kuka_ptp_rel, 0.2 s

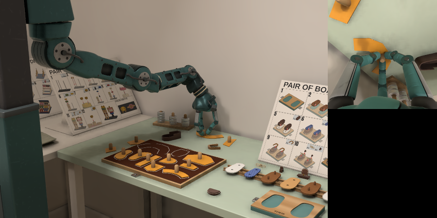R joints 8 62 29 -35 -70 -119, 687 -141 782, 0 0 -100, -45 89 0, 13, tips 0 -14 153, 13 7 152, -13 8 152. Torso joints 535. Base. Camera -736 -1102 1349, 74 61 -27, 63 -77 -1

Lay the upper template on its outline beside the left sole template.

PTP_REL {A1 0.00, A2 -0.33, A3 1.96, A4 0.32, A5 -1.35, A6 -0.98}
GRIP(8.4)
SET_thumb({thumb_x 0.0, thumb_y 2.1, thumb_z -2.1})
SET_index({index_x -2.9, index_y -1.9, index_z -2.6})
SET_middle({middle_x 3.5, middle_y -2.2, middle_z -2.7})
